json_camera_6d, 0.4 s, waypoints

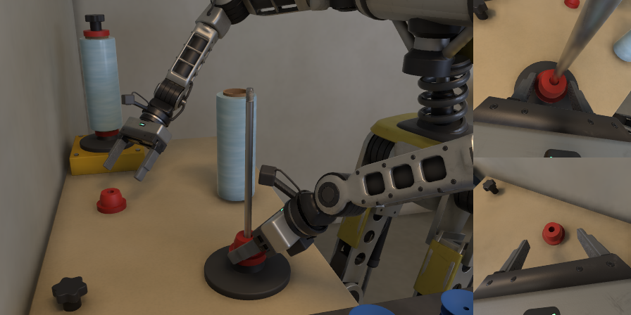R -253 26 1011, -45 84 -31, -80 -22 56, 94. L 20 150 764, -62 47 63, 56 -30 77, 63. Base. Camera 470, 0 -93 -36
{"right": {"position": [-0.253, 0.026, 1.011], "rotation": [-0.399, -0.494, -0.773, -0.802, -0.222, 0.555], "gripper": 0.094}, "left": {"position": [0.020, 0.150, 0.764], "rotation": [-0.552, -0.830, 0.076, 0.558, -0.300, 0.774], "gripper": 0.063}, "base": [0.000, 0.000, 0.000]}

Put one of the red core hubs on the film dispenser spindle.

{"right": {"position": [-0.253, 0.026, 1.011], "rotation": [-0.398, -0.494, -0.773, -0.802, -0.222, 0.555], "gripper": 0.094}, "left": {"position": [0.019, 0.155, 0.766], "rotation": [-0.552, -0.830, 0.076, 0.557, -0.300, 0.774], "gripper": 0.094}, "base": [0.000, 0.000, 0.000]}
